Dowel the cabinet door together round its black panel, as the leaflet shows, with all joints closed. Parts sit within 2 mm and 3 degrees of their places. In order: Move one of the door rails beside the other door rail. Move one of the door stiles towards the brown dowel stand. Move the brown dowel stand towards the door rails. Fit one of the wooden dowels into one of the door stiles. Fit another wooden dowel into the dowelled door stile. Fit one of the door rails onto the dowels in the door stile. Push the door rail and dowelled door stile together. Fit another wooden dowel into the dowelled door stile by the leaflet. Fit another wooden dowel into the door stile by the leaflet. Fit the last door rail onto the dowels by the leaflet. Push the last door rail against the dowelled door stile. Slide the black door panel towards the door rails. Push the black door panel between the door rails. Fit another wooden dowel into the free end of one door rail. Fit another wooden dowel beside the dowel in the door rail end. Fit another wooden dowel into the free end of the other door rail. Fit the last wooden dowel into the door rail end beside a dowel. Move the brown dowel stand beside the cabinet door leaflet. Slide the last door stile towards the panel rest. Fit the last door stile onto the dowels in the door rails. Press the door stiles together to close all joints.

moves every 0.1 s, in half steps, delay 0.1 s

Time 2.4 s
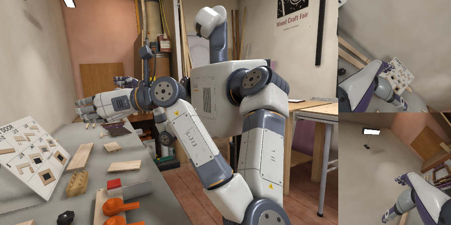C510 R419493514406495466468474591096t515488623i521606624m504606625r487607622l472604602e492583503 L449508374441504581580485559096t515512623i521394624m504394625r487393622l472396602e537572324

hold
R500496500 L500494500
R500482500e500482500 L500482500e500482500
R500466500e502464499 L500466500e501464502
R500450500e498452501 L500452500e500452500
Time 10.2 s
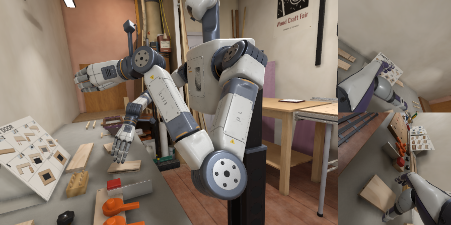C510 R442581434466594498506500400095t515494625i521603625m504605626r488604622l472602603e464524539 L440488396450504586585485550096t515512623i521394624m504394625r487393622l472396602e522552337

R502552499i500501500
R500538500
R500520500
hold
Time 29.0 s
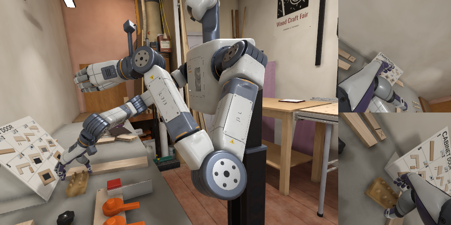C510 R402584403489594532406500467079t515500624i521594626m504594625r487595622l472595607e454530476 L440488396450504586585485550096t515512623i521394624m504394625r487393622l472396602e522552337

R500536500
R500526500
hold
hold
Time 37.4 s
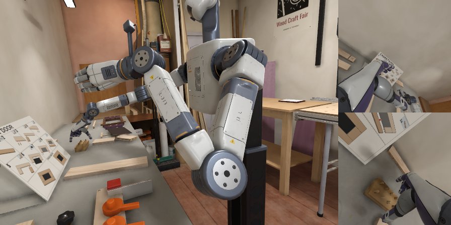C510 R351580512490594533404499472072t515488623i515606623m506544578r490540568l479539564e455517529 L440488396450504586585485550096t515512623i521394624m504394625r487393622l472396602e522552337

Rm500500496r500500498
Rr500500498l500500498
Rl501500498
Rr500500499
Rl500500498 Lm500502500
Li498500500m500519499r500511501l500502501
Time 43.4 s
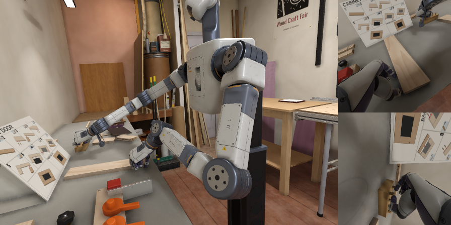C510 R356585504456557569416500446006t517532606i518562608m506544575r490540566l479539560e458524529 L459592431493594533598500520019t515477625i515429626m506456574r490460566l478461559e532564351

hold
R500502500
Rt500505500i500495500
hold
Ri500495500
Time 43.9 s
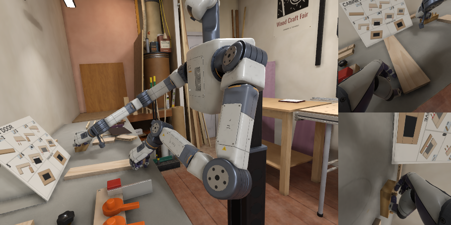C510 R356586504456557569416500446003t517534606i518560608m506544575r490540566l479539560e458524529 L459592431493594533598500520019t515477625i515429626m506456574r490460566l478461559e532564351

Ri500495500
Rt500501500i501495500
Rt500501500i501495500
Rt500498499i500499499 Lt500499500
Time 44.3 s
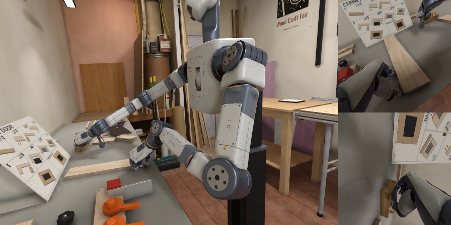C510 R356586504456557569416500446000t517536607i519554609m506544575r490540566l479539560e458524529 L459592431493594533598500520019t515477625i515429626m506456574r490460566l478461559e532564351

Rt500501498i500497497m500500497r500500498l500500498
R500498500r500500497l501500497 Lt500499499
R500484500t501504498i501497498m500500497
R500466500m500500497r500500497l501501497
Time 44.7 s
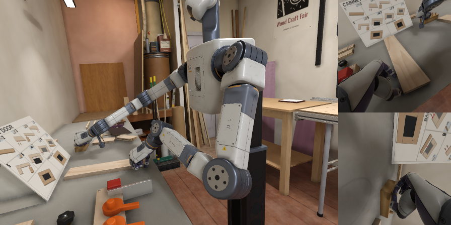C510 R356586504456557569416500446000t517535606i519554607m507544572r490540564l479539557e458524529 L459592431493594533598500520018t515476624i515429626m506456574r490460566l478461559e532564351

R498454501m500500497r500500497
R503454498497500499500i500497499m500500497l500500498 Lt500501501
R523466492488502496500m500500497r500500497l500500498
R548482482479506490500
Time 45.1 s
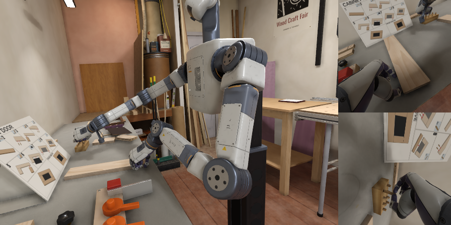C510 R358577503456560567416499446000t518536606i519554608m507544568r490540560l479540554e459520534 L459592431493594534598500520018t515476624i515430626m506456574r490460566l478461559e532564351

R568498476469506487500i501496498m500500497r500501498l500501498
R573506472466508485500e524488542
R576510473463508484500 Le495498496
R578508472463508484500m500501499r499501499
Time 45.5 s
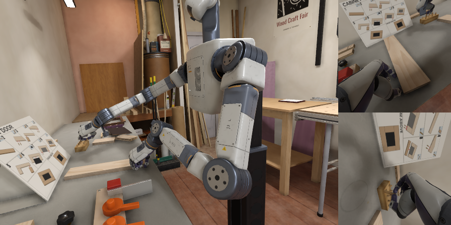C510 R372577497466577553413495451000t518536606i519554608m507544565r490541558l479541553e464518542 L459592431493594533598500520018t515476624i515429626m506456574r490460566l478461559e532564351

R578506472463508484500 Lt500502500
R576504473464508483500
R574502474464506483500
R576500473463506484500
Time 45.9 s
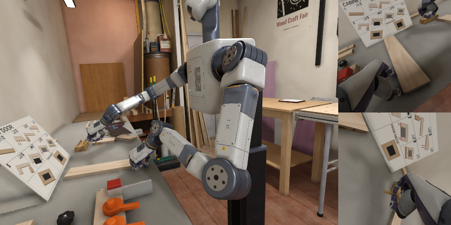C510 R386579491476590536410493457000t518536606i519554608m507545564r490542558l478541552e471517550 L459592431493594533598500520018t515476624i515429626m506456574r490460566l478461559e531564351

R577498475463508484500
R577500475464508483500
R577500475464508483500 Lt499502500
R576500473464508486500
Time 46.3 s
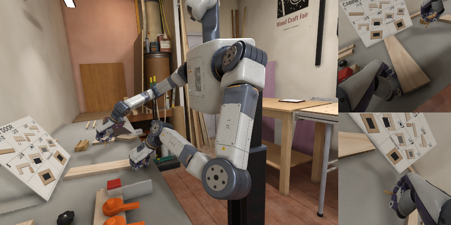C510 R403579485487598513407492463000t518536606i519554608m507545564r490542558l478541552e478515557 L459592431493594534598500520019t515476624i515429626m506456574r490460566l478461559e531564351

R576502473463506484500
R576504473463506484500
R574510474463506484500
R577516475463508484500
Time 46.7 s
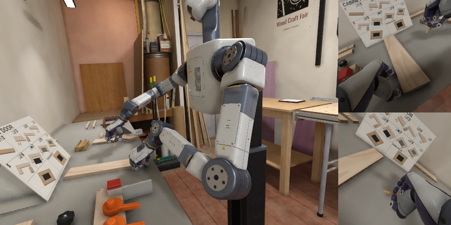C510 R419579478497599487405493470000t518536606i519554608m507545564r490542558l478541552e485512563 L459592431493594534598500520019t515477624i515429626m506456574r490460566l478461559e531564351

R577526475464508483500 Li500501499
R577532475466506485500e527496515
R579540474464506486500e526506509
R576542473464506486500 Li500499500
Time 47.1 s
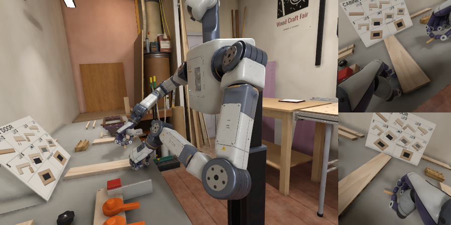C510 R437586471507591459403497477000t518536606i519554608m507545564r490542558l478541552e491512566 L459592431493594534598500520019t515477624i515431625m506456574r490460566l478461559e532564351

R565542475469506487500 Lt500500501i500499501
R549538479477504491500
R527534482487502495500
R510528486
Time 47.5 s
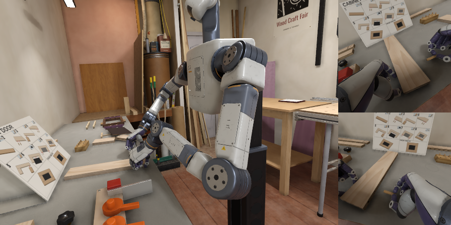C510 R448593466511582444402500480000t518536606i519554608m507545564r490542558l478541552e496518566 L459591431493594534598500520019t515477625i515429626m506456574r490460566l478461559e531564351

R502516492
hold
Lt499501499
hold
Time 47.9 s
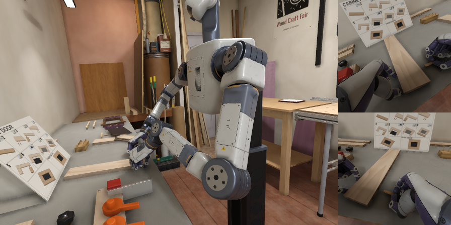C510 R448595465511582444402500480000t518536606i519554608m507545564r490542558l478541552e496520565 L459592431493594533598500520019t515477625i515429626m506456574r490460566l478461559e531564351

hold
Lt499500500
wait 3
R499500491503500501500
R500500483504502499500
R503498479504502499500 L500500500
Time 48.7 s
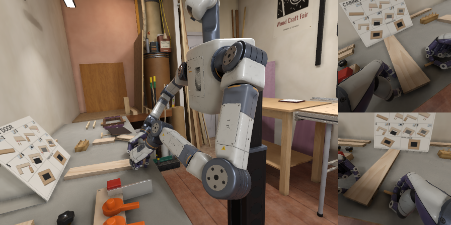C510 R448595464511583445402500480000t518536606i519554608m507545564r490542558l478541552e495521564 L459592431493594533598500520019t515477624i515429626m506456574r490460566l478461559e531564351

R500498483503500501500
R501500487
R502500492 L499500503
R502500492
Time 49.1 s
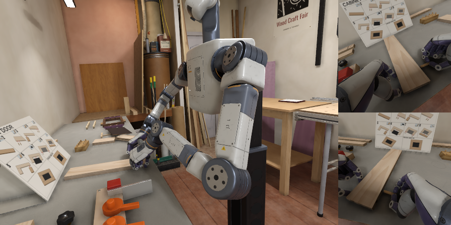C510 R448595461511584446402500480000t518536606i519554608m507545564r490542558l478541552e494523563 L459592431493594533598500520019t515477624i515429626m506456574r490460566l478461559e531564351

R502500492
R502500492 L498500501t501500500
R502500492 L499500503
R502500489 L499500506
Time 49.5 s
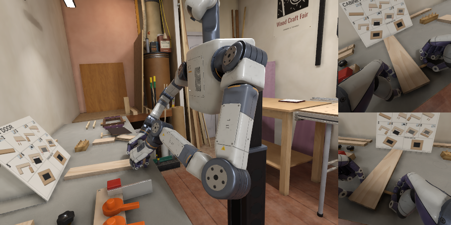C510 R449595459511584446402500480000t518536606i519554608m507545564r490542558l478541552e494525562 L459592431493594533598500520019t515477624i515429626m506456574r490460566l478461559e531564351

R502500489t500503500 L499500506
hold
R501500494500500500500i500497498
R500502500t500501499i500499499 L500500500
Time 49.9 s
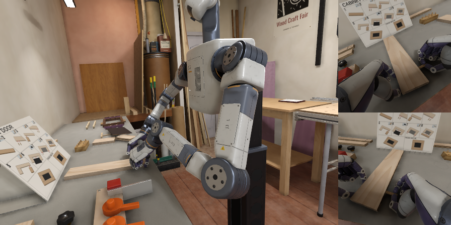C510 R449595458511584447402500480000t517536606i519553608m507545564r490542558l478541552e494526562 L459592432493594533598500521019t514477624i515429626m506456574r490460566l478461559e531564352

R499502503t500499499i500501500 L501500494
R499502506t500496500i500504500 L501500494t502500500i500501499
R499500506t500494500i499506500 L501500494
Rt500494501i499508500m500499504r500500502l500499502 Lt500499500
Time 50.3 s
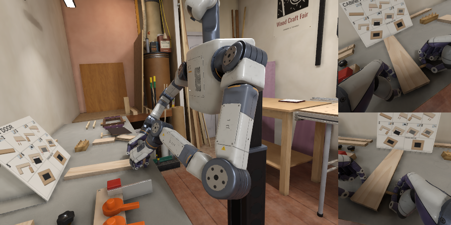C510 R449595458511584447402500480002t517533606i519556608m507545564r490542558l478541552e494525562 L459592431493594533598500520019t515477624i515430625m506456574r490460566l478461559e532564351

Rt500499500i499505500m500500506l501498503 L501500497t499500500i500499500
R500500500t500502500m500500506r500499506l501499505
Rm500500505
Rm499500502r500499505l500500503
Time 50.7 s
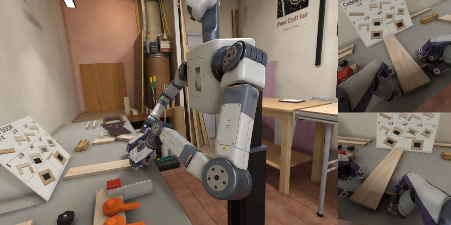C510 R449595459511584446402500480007t517532606i518562608m507544571r490541563l479539557e494525562 L459591431493594533598500520019t515477624i515430625m506456574r490460566l478461559e532564350

R498490504m499500502r500500502l500500502
R498470511m500500502r500500502 L500502500
R496450515501500502500
R494440516
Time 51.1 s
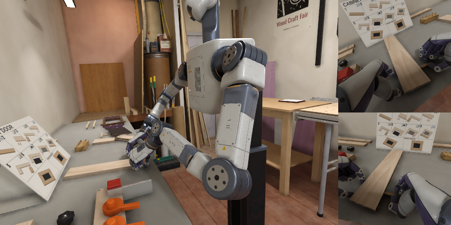C510 R448590461511584447402500480006t517532606i518562608m506544574r490541566l479539559e494521564 L459592431493594534598500520019t515477624i515430625m506456574r490460566l478461559e532564350

R478442517508498504500t500499500m500500501
R450454522518494509500
R426464526529490514500
R416472530536490517500
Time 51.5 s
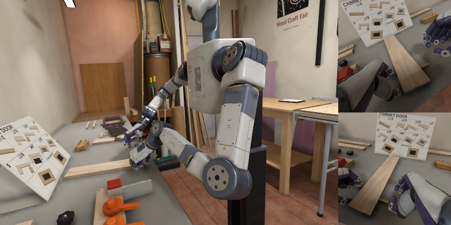C510 R441581464508589454403497478007t517531606i518562608m506544574r490541566l479539559e490513565 L459592431493594533598500520019t515477624i515430625m506456574r490460566l478461559e532564350

R416476530536490517500
R415480528536490517500e463494481
R415486528536490517500
R415490528536490517500 Lt500500501
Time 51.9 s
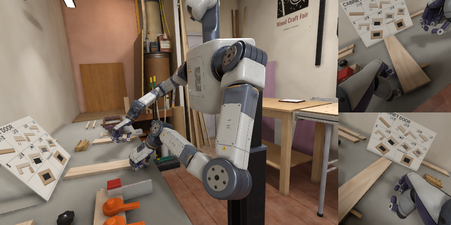C510 R421576472498598482406492468007t517531606i518562608m506544574r490541566l479539559e483512562 L459592431493594533598500520019t515477624i515430625m506456574r490460566l478461559e532564350

R416494530536492517500
R416496530534492518500
R415500528534490518500
R415502528536490517500 Lt500501500
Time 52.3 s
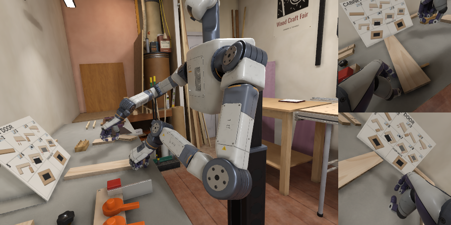C510 R406575479488599502408490461007t517531606i518562608m506544574r490541566l479539559e477514556 L459591430493594533598500520018t515476625i515430625m506456574r490460566l478461559e532564350

R416502530536490517500
R416500530534490518500
R416502530534490518500 L500502500t500501499
R416504530534490518500e467504465
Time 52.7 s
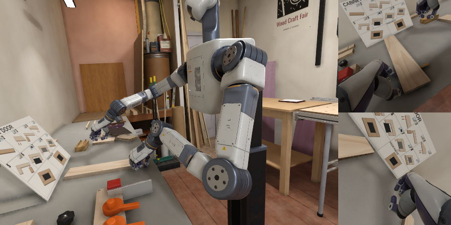C510 R386575487474593528413491451007t517531606i518562608m506544574r490541566l479539559e470516550 L459592430493594533598500520019t515477625i515430625m506456574r490460566l478461559e532564350

R416506530537490519500e468504464
R416506530534492518500e470506462
R416508530534490518500
R416510530534490518500
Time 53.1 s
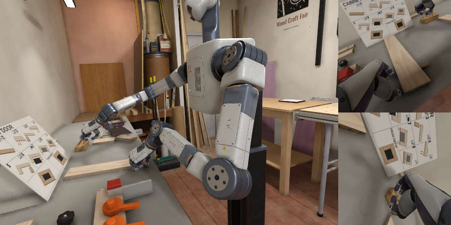C510 R371576493463582545417493444007t517531606i518562608m506544574r490541566l479539559e464518542 L459592430493594533598500520019t515477624i515430625m506456574r490460566l478461559e532564350

R418512532534490518500
R421514529534490518500 Lt500500501
R433512526529492514500
R453510517519494511500
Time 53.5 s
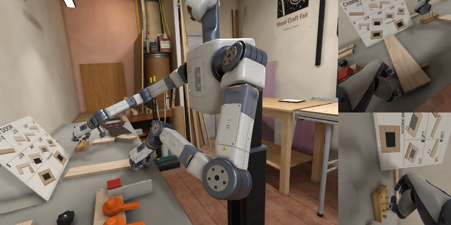C510 R354578500451564560422499438007t517531606i518562608m506544574r490541566l479539559e458520532 L459592430493594533598500520019t515477624i515430625m506456574r490460566l478461559e532564350

R473504511510496508500
R491502504505498504500
hold
hold
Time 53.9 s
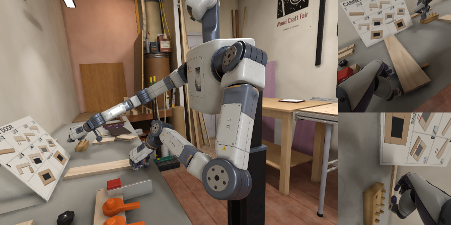C510 R349578502448557563423500436007t517531606i518562608m506544574r490541566l479539559e457521529 L459592430493594533598500520019t515477625i515430625m506456574r490460566l478461559e532564350

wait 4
Lt499500500
hold
Lt499500499
hold
hold
R497514499
R497528499
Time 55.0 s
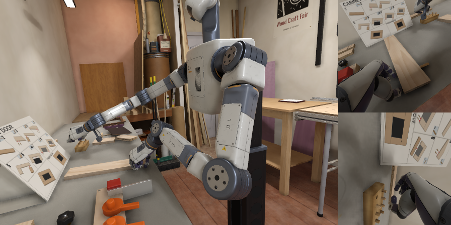C510 R349578502447557563423500436007t517531606i518562608m506544574r490541566l479539559e457522529 L459592431493594533598500520019t515477624i515430625m506456574r490460566l478461559e532564350

R499534498
R500528500
R500522500 Lt500500501
R500518500
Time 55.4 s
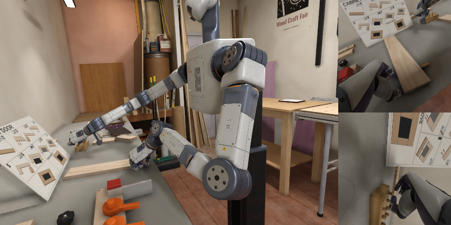C510 R348584502448557563423500436007t517531606i518562608m506544574r490541566l479539559e457525526 L459592430493594533598500520019t515477624i515430625m506456574r490460566l478461559e532564350

R500510500
hold
hold
Rt500505500i500495500
hold
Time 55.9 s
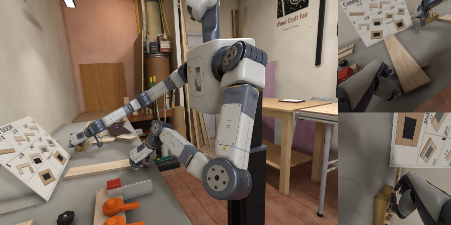C510 R348586502448557563423500436007t517531606i518562608m506544574r490541566l479539559e457525526 L459592430493594533598500520019t515477625i515430625m506456574r490460566l478461559e532564350

Ri500495500
Ri500495500
Rt500501500i500495500
Rt500501500i500495500
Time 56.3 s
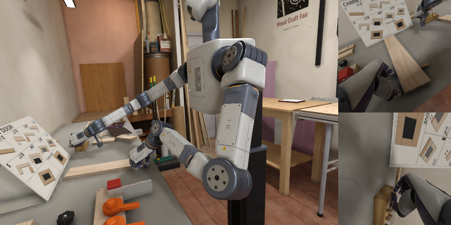C510 R348586502447557563423500436000t517536606i519556608m506544574r490541566l479539559e457525526 L459592430493594533598500520019t515477625i515430625m506456574r490460566l478461559e532564350

Rt500499500i500499499
Rt501501498i501498497m500500497r500500498l500500498
R500498500r500500497
R500484500t501504499i501496499m500500497l501500497e496484508
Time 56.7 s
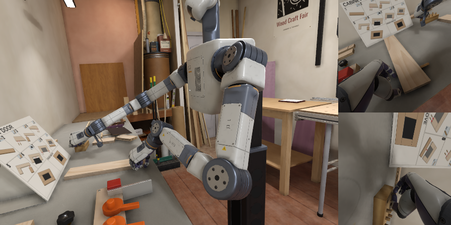C510 R348586502447557563423500436000t518535606i519554607m507544573r490541565l478539558e457525526 L459592430493594533598500520019t515477625i515430625m506456574r490460566l478461559e532564350

R500468500t500504499m500500497r500500497 Lt500501499
R500456500m500500497r500500497l501501498
R504456499496500498500m500500497l500500498
R529466493487502495500m500500497r500500497l500500498
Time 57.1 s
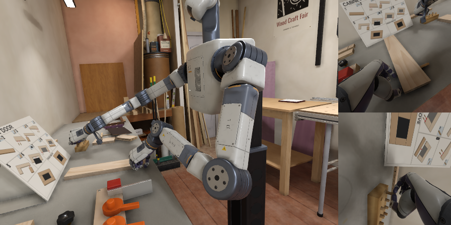C510 R349578501448558563423500436000t518536606i519554609m507544569r490540561l479540555e457521530 L459592430493594533598500520019t515477624i515430625m506456574r490460566l478461559e532564350

R556480484477506491500i500496497m500500497l500501498
R578498479469508487500m500500497r500501498 Lt499500501
R585506476466508485500
R590510476464506483500
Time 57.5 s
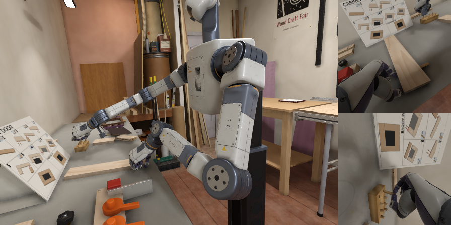C510 R361577498454570554421495439000t518536606i519554608m507544565r490541559l478541553e463519540 L459592430493594534598500520019t515477624i515430625m506456574r490460566l478461559e532564350

R591508475463506484500r500501499l500500499
R590506476463508484500e537488548
R590504476463508484500e535484544
R590502476463508484500
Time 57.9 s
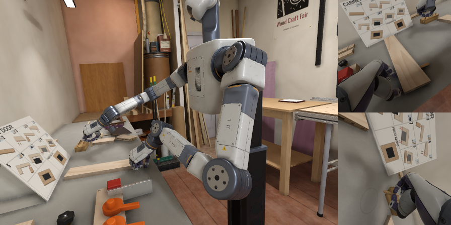C510 R379578492464586536417488445000t518536606i519554608m507544565r490542558l478541552e470517550 L459592430493594534598500520019t515477625i515430625m506456574r490460566l478461559e532564350

R590502476463508484500
R591502477464508483500
R591500477464508483500
R588500477463506484500
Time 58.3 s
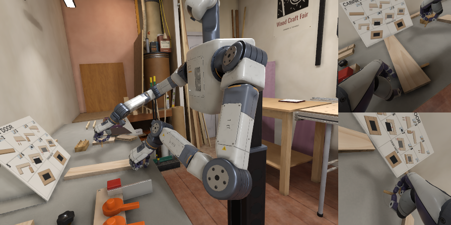C510 R398579486475596514413484454000t518536606i519554608m507544565r490542558l478541552e479515558 L459592430493594534598500520019t515477625i515430625m506456574r490460566l478461559e532564350

R590500476463506484500
R589502478464506483500
R591504477463508484500
R589510478463508484500
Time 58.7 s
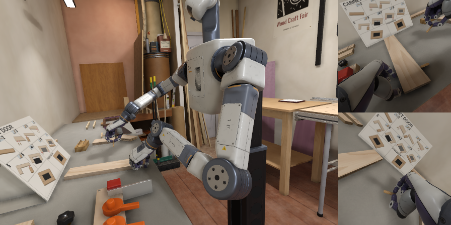C510 R417579480486598489409483462000t518536606i519554608m507544565r490542558l478541552e488511564 L459592430493594534598500520019t515477625i515430625m506456574r490460566l478461559e532564350

R588518477463506484500
R588526477464506483500
R590534476464506483500
R590538476464508486500
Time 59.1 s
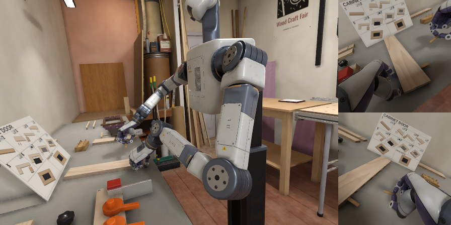C510 R438584474496592462405484472000t518536606i519554608m507544565r490542558l478541552e495510568 L459592430493594534598500520019t515477625i515430625m506456574r490460566l478461559e532564350

R588544477464508486500e532520508
R575542479469506487500e529526504 Lt500500499
R554538480479504490500
R531532482487502495500
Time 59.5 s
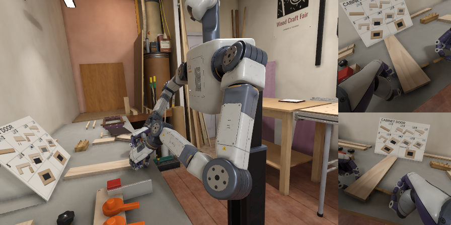C510 R452591469501583445403487479000t518536606i519554608m507544565r490542558l478541552e501516569 L459592430493594533598500520019t515477624i515430625m506456574r490460566l478461559e532564350

R512526485
R502516492
Lt500500501
hold
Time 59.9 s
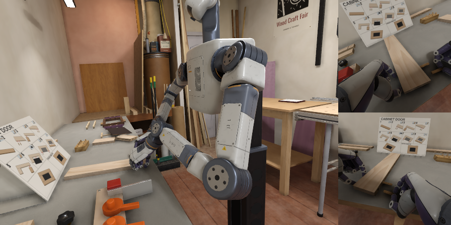C510 R455595466502581441403488480000t518536606i519554608m507544565r490542558l478541552e502520568 L459592430493594533598500520019t515477624i515430625m506456574r490460566l478461559e532564350

hold
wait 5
R502500492503500501500
R503498486503498501500 L498502501
R503498483503498501500 L497502502
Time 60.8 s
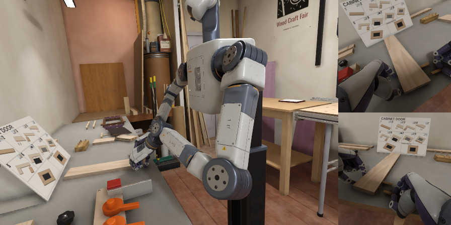C510 R456595465502582443403488479000t518536606i519554608m507544565r490542558l478541552e502521567 L459592430493594533598500520019t515477625i515430625m506456574r490460566l478461559e532564350

R503498486
R501498487
R501498490 L499502503
R502500492
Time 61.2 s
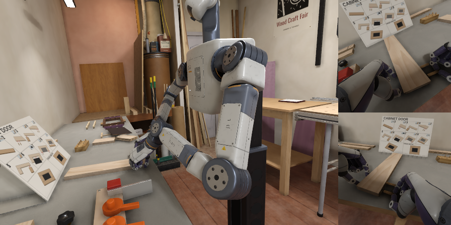C510 R456595463502582443403488479000t518536606i519554608m507544565r490542558l478541552e501523566 L459592431493594533598500520019t515477625i515430625m506456574r490460566l478461559e532564351

R502500492
R502500492 L499502503
R502500492 L498502504
R502502492 L499502506
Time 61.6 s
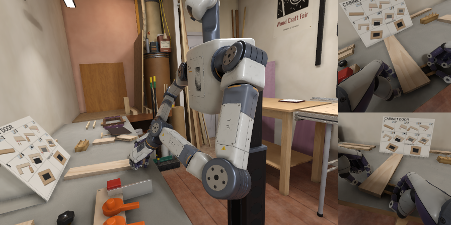C510 R456595461502582443403488479000t518536606i519554608m507544565r490542558l478541552e500524565 L459592431493594533598500520019t515477625i515430625m506456574r490460566l478461559e531564351

R502502489 L499502506
L499502506
R501500494t500503499i501497499 Lt502500500i500500501
R500500500t500501500i500499500 L500502500
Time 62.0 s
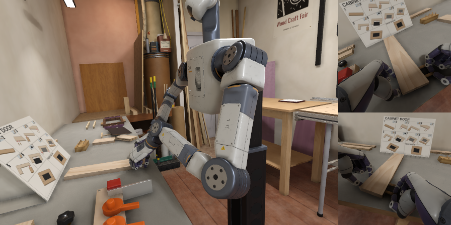C510 R457595460502582443403488479000t517536606i519554608m507544565r490542558l478541552e500525565 L459591431493594533598500520019t513477624i515429625m506456574r490460566l478461559e531564351

R499500503t501499500i500501500 L501502497t503500500i500501501
R498500504t501496501i500503500 L501502494i500501500
R497500507t500494501i499505499 L501502494
Rt500494502i499508500m500499504r500500502l500499503
